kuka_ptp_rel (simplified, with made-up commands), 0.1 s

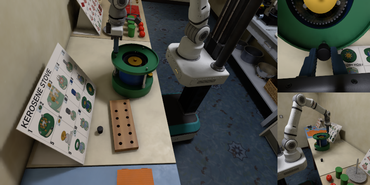R joints -15 20 98 0 61 24, 559 137 238, 0 0 -100, 15 99 0, 24. Torso joints 474. Base. Camera 683 846 722, -25 -63 -73, -96 23 13

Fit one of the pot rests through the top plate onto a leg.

PTP_REL {A1 -0.01, A2 0.29, A3 0.30, A4 0.00, A5 -0.58, A6 0.01}
GRIP(0.3)
